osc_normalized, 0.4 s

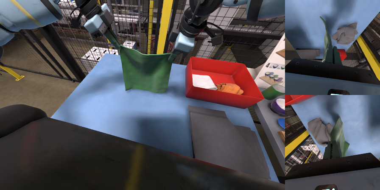R 565 -12 269, 28 20 -94, -96 2 -28, 3. L 568 230 288, 17 -41 -89, 98 1 19, 2. Base. Head 14 54. Camera 185 18 500, 56 14 -81, 25 -97 0

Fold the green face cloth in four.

[-0.193, -0.002, -0.146, 0.000, 0.000, 0.000, 1.00, -0.187, 0.001, -0.145, -0.001, 0.006, 0.000, 1.00, 0.000, 0.000, 0.000, 0.000, 0.000]
